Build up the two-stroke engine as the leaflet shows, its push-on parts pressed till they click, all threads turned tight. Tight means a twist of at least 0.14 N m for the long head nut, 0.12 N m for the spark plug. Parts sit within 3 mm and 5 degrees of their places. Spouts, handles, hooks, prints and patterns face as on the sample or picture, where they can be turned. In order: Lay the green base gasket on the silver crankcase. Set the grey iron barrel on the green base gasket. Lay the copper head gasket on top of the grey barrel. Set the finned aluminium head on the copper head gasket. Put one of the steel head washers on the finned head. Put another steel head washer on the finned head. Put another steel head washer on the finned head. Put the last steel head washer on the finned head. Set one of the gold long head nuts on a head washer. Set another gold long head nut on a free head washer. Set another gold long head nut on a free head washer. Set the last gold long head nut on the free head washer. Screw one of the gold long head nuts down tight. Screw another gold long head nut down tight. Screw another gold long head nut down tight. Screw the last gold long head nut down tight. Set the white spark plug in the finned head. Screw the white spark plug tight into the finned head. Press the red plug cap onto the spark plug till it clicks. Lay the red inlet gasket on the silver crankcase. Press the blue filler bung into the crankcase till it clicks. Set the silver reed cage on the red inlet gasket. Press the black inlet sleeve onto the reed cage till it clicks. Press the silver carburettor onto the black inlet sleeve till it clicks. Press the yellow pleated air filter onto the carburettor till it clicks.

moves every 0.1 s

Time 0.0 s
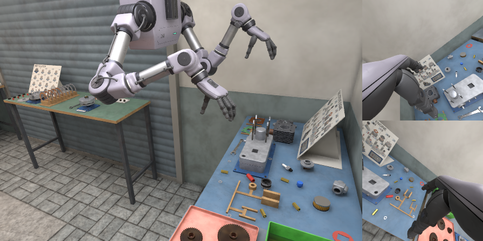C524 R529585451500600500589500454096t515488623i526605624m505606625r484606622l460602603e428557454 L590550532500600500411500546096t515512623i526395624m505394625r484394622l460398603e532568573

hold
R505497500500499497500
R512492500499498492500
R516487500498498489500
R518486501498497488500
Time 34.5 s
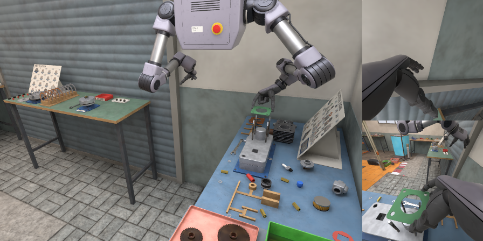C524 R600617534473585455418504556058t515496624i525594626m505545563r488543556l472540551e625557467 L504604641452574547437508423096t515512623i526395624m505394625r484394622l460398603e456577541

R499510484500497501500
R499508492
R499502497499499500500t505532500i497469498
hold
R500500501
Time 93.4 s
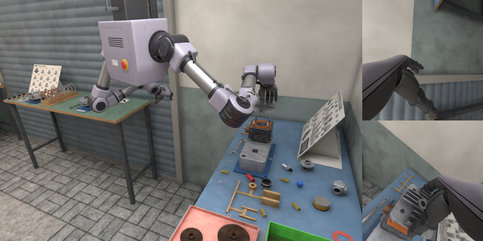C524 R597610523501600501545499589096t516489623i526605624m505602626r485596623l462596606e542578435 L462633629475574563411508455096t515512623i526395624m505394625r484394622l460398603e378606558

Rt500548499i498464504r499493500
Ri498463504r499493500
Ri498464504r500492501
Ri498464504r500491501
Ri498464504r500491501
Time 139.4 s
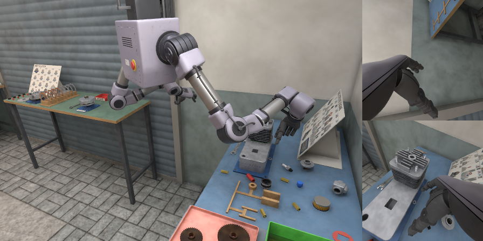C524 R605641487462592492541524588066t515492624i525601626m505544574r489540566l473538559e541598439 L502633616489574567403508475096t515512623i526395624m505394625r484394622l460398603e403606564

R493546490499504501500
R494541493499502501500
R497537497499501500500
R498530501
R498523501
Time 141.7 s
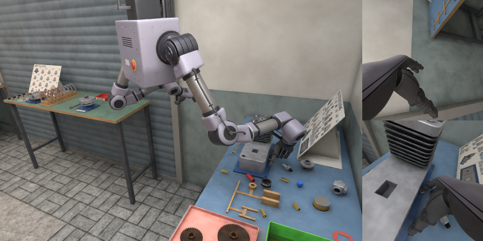C524 R601666486462592493544525586066t515492624i525600626m505544574r489540566l473538559e534604446 L502633616489574567403508475096t515512623i526395624m505394625r484394622l460398603e403606564

hold
R499500500
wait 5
R500501500
R501501499
R503502498
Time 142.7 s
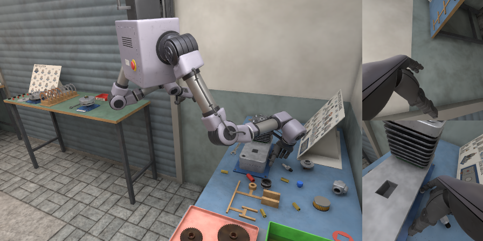C524 R601666486462592493544525586066t515492624i525601626m505544574r489540566l473538559e534604446 L502633616489574567403508475096t515512623i526395624m505394625r484394622l460398603e403606564

R503501498
R503501498
R503501498
R503501497
R503502497
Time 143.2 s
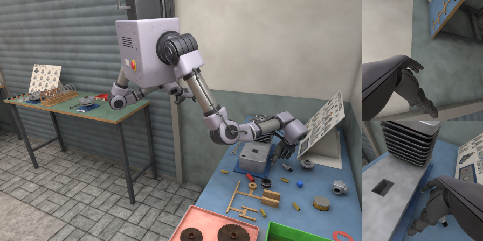C524 R603666485462592493544525586066t515492624i525601626m505544574r489540566l473538559e535604446 L502633616489574567403508475096t515512623i526395624m505394625r484394622l460398603e403606564

R503502498
R503501499
R503501499
R503502498
R502501498499500500500
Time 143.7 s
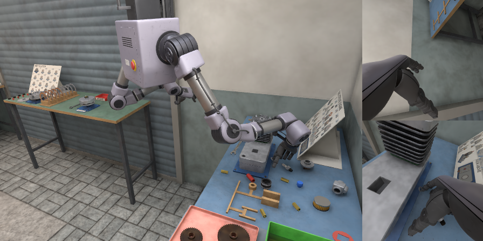C524 R604667484461592493544525586066t515492624i525601626m505544574r489540566l473538559e537603447 L502633616489574567403508475096t515512623i526395624m505394625r484394622l460398603e403606564

R502500499
R503501500
R503502499
R502503499
R502503498
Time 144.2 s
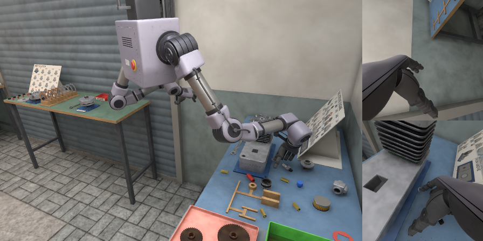C524 R606668483461592492544526586066t515492624i525601626m505544574r489540566l473538559e538603448 L502633616489574567403508475096t515512623i526395624m505394625r484394622l460398603e403606564

R503502498
R505501499
R506501500
R506501501
R506501501
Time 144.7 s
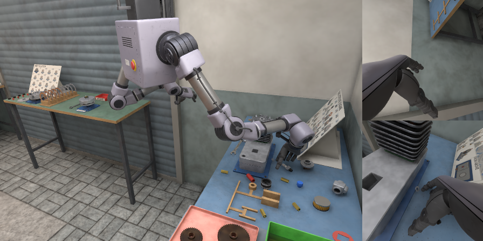C524 R608669483461592492544526586066t515492624i525600626m505544574r489540566l473538559e541602450 L502633616489574567403508475096t515512623i526395624m505394625r484394622l460398603e403606564

R506501500
R506501500
R506501500i500501500
R506501501
R506501501
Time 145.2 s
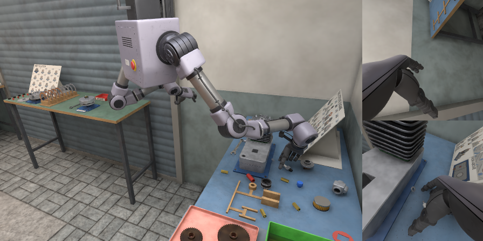C524 R612669483462592492544526586066t515492624i525601626m505544574r489540566l473538559e544600453 L502633616489574567403508475096t515512623i526395624m505394625r484394622l460398603e403606564

R506501501
R506501500
R506501500
R506500500i500500499
R506501501
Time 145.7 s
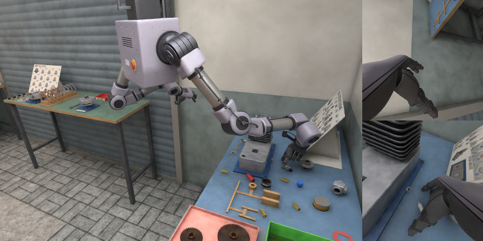C524 R615669483462592492544526586066t515492624i525601626m505544574r489540566l473538559e548598455 L502633616489574567403508475096t515512623i526395624m505394625r484394622l460398603e403606564

R506501501
R506501500
Ri500502499
Ri500502500
hold
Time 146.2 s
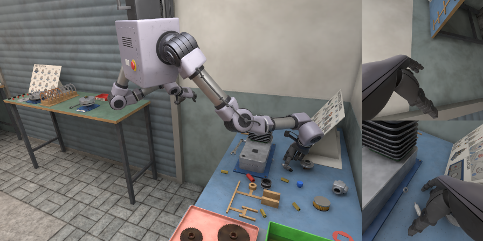C524 R617669483462592492544526586065t515492624i525600625m505544574r489540566l473538559e550597457 L502633616489574567403508475096t515512623i526395624m505394625r484394622l460398603e403606564

hold
R498492500500500500500
R495486500500500498500
R488490498502500494500
R480498497504499491500i500499500
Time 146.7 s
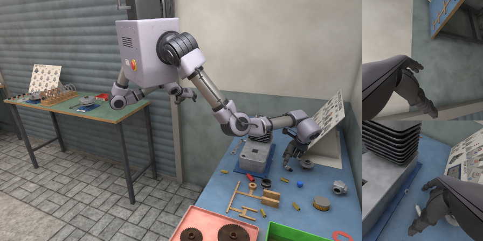C524 R615665483466594494545522587066t515492624i526602625m505544574r489540566l473538559e545600451 L502633616489574567403508475096t515512623i526395624m505394625r484394622l460398603e403606564

R477502497504499491500
R479502498504499491500
R483504499504499493500
R487506500503499496500
R493504501
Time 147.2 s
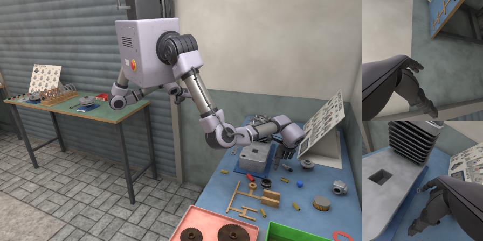C524 R605667482480598499545510589066t515492624i525600625m505544574r489540566l473538559e530603438 L502633616489574567403508475096t515512623i526395624m505394625r484394622l460398603e403606564

R498501501501500499500
hold
hold
hold
hold
R500501500
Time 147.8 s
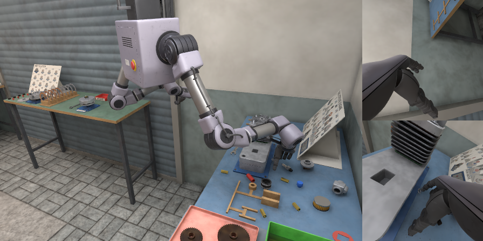C524 R605667483480598500545509589066t515492624i525600625m505544574r489540566l473538559e529603438 L502633616489574567403508475096t515512623i526395624m505394625r484394622l460398603e403606564

R499503500
R499504501
R499504501
R499504501
R500503500
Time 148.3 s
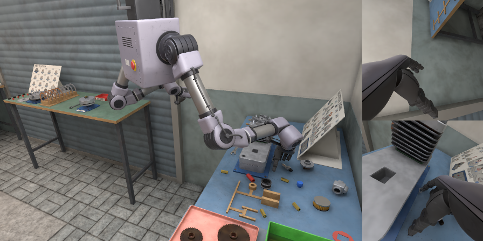C524 R604669483480598500545509589066t515492624i525600625m505544574r489540566l473538559e529604438 L502633616489574567403508475096t515512623i526395624m505394625r484394622l460398603e403606564

R500503500
R500500500
hold
hold
hold
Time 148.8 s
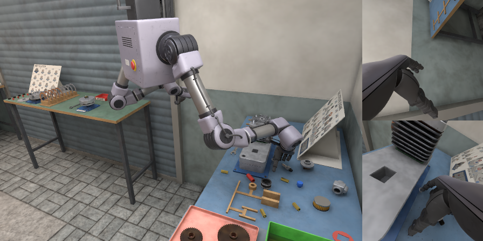C524 R604669483480598500545509589066t515492624i525601625m505544574r489540566l473538559e529604439 L502633616489574567403508475096t515512623i526395624m505394625r484394622l460398603e403606564

hold
hold
hold
hold
R500501500
R501502500
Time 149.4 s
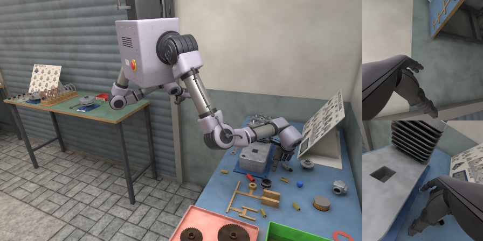C524 R604670483481598500545509589066t515492624i525601625m505544574r489540566l473538559e529604439 L502633616489574567403508475096t515512623i526395624m505394625r484394622l460398603e403606564

R501502499
R501502499
R502502499
R502502499
R502502499
